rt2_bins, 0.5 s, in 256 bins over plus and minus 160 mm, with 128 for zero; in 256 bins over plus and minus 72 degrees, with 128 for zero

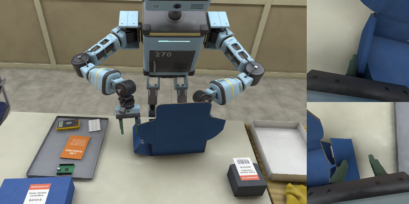R 581 -229 99, 34 6 -94, 8 -100 -3, 58. L 555 120 22, 32 3 -95, 8 -100 0, 9. Base. Camera 1419 -144 934, -78 2 -62, 2 100 1

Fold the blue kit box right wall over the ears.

0 124 182 127 154 129 138 79 128 128 128 128 128 128 254 128 128 128
